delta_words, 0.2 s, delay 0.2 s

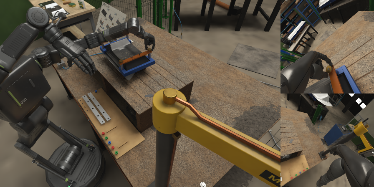R -271 452 595, -1 100 0, 94 1 -33, 96, tips 15 -12 123, 21 106 124, 4 106 125, -13 107 122, -28 104 102. L 24 695 1086, -1 100 0, -82 0 -57, 2, tips -1 -35 125, 31 -61 126, 6 -44 74, -10 -41 67, -21 -40 60. Base. Camera 1090, -4 73 69, 100 5 0

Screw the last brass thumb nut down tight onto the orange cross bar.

R right 0 L right 0 open 15t514510500i485489500m500500500r500500499l500500500 B500500500
